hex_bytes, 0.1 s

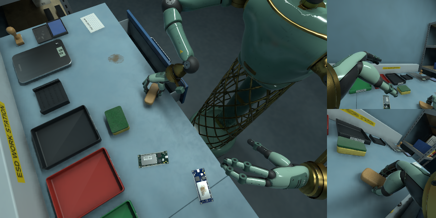R -29 618 366, -21 95 -24, -93 -11 36, 32, tips 13 16 105, 17 61 106, 4 61 105. L 168 365 79, -65 43 62, 76 40 52, 81, tips 13 10 103, 18 -89 104, 3 -89 105. Camera 645, 2 90 43, 100 -2 0

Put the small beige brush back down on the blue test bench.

7FB8058048008008008CF80080080080180F80180080E800800800800800800800000800800800800800800800800800
